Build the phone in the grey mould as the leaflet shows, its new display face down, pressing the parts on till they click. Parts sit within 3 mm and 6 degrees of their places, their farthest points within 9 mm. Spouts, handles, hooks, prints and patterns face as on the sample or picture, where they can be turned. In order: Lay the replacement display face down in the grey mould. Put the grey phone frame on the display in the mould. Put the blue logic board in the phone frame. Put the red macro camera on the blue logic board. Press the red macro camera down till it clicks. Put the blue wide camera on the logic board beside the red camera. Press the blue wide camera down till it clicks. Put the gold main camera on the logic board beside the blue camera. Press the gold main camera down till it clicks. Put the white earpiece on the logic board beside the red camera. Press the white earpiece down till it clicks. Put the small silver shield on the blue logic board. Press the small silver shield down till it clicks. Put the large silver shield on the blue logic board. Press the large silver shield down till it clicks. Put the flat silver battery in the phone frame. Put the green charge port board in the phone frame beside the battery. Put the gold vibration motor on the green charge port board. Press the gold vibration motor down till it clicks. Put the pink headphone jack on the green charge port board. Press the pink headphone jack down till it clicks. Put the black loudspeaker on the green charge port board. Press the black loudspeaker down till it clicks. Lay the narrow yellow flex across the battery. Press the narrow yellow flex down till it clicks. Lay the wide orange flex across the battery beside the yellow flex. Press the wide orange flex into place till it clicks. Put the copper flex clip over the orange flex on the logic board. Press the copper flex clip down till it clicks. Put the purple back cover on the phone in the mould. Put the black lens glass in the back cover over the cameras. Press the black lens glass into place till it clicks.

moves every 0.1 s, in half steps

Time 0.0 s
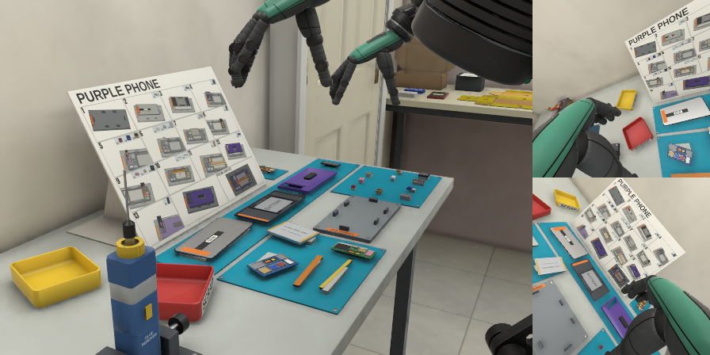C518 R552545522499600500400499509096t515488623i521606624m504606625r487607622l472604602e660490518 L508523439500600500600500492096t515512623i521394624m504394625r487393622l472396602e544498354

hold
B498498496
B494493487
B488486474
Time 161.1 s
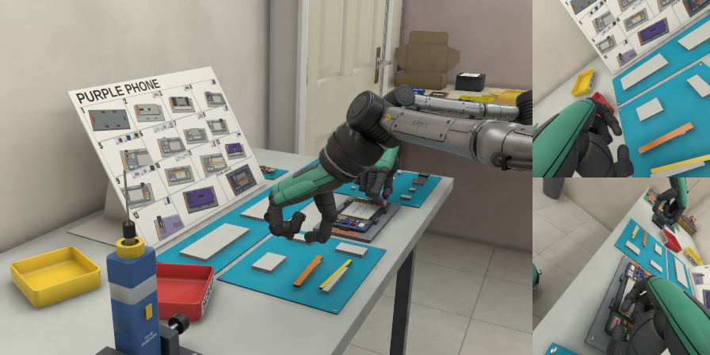C518 R560597511498600498450498414011t518528606i518565608m507543573r490540566l478539559e653557546 L514582432500600500594500465006t518468606i518438608m507456574r490460566l479461560e571525344

R493500481496494507500
R494502486499496504500m500500501
R496502492
R499506497
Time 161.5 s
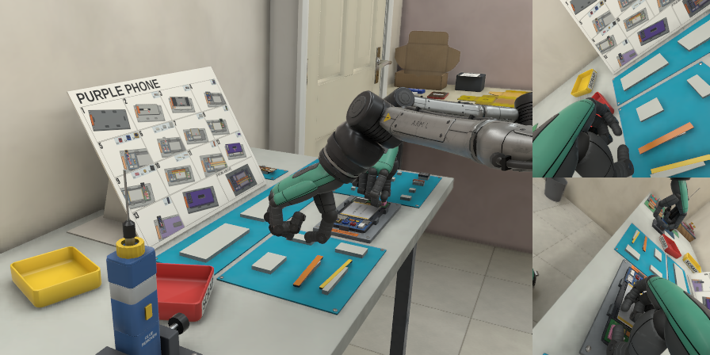C518 R559597509496600497452496412011t518528607i518565608m506543574r490540566l478539559e652558545 L514582432500600500594500465006t518468606i518438608m507456574r490460566l479461560e571525344

R501508498e503498503
R501514498e504500501
R502520501e504504499
R500528500t500500501e504510495
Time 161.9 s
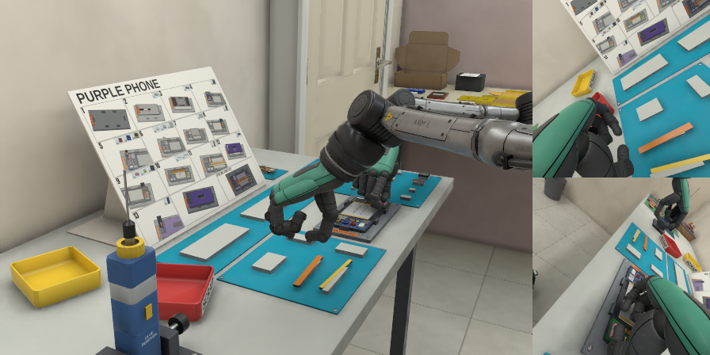C518 R559598509495600497452496413010t518529604i518565608m506543574r490540566l478539559e652558546 L514582432499600500594501465006t518468606i518438608m507456574r490460566l479461560e571525344

R501534498498500499500t499499502e504512495
R501536496
hold
hold
Rt500497505
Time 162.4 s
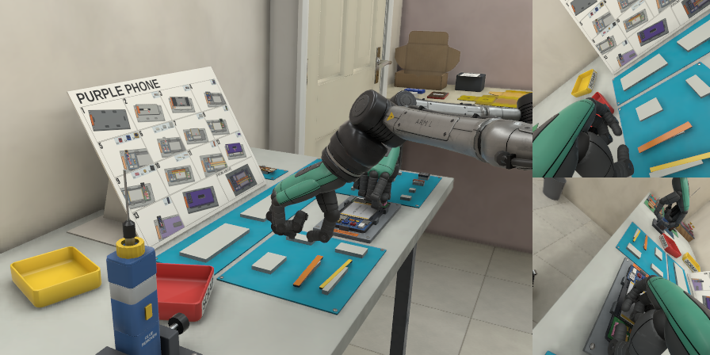C518 R560599509495600497451495413009t517530603i518565607m506543574r490540566l478539559e652558546 L515582432499600500594501465006t518468606i518438608m507456574r490460566l479461560e571525344

R497524497i499501501
R497508495t500497506
R499492497t500496506i499502501
R500480500501500498500t500496506i500501500
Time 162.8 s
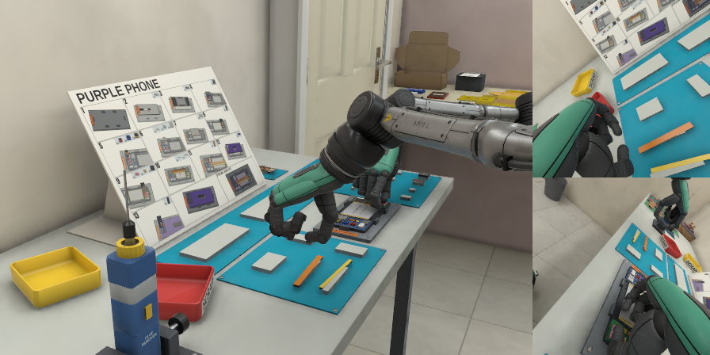C518 R559598509496600497452496412012t517528608i517566608m507543574r490540566l478539559e652558546 L514582432500600500594500465006t518468606i518438608m507456574r490460566l479461560e571525344

R504476508503500497500
R511478518505500497500t500500501
R512486521505500497500t500502497i500499500
R509494513
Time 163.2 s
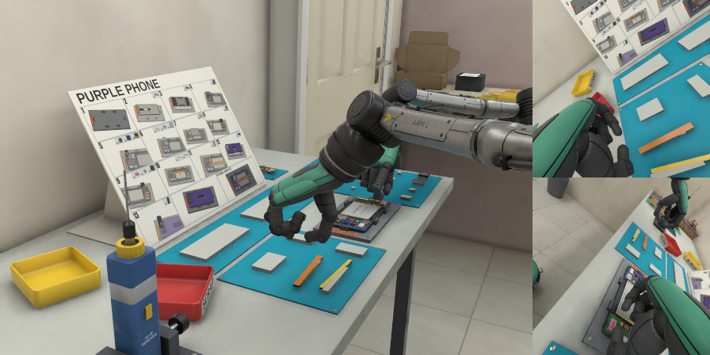C518 R561594512498600500452499412013t517526609i517566608m507543574r490540566l478539559e653556547 L514582432500600500594501465006t518468606i518438608m507456574r490460566l479461560e571525344

Rt500502497
hold
hold
R507492511t500498500i500502500
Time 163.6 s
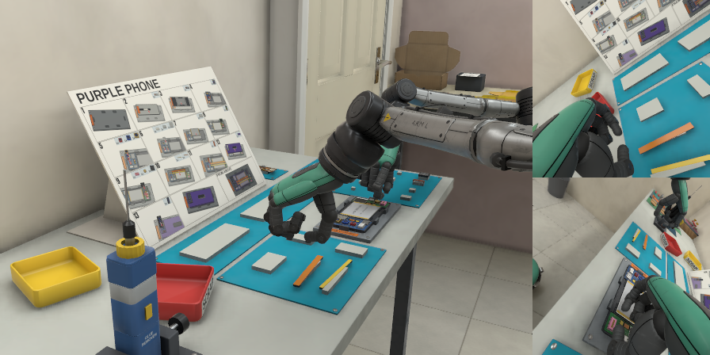C518 R561594512498600500452499412011t517528606i517566608m507543574r490540566l478539559e653556547 L514582432500600500594500465006t518468606i518438608m507456574r490460566l479461560e571525344

R516484524
R532482546i500502500
R546484562
R557488580t500499500
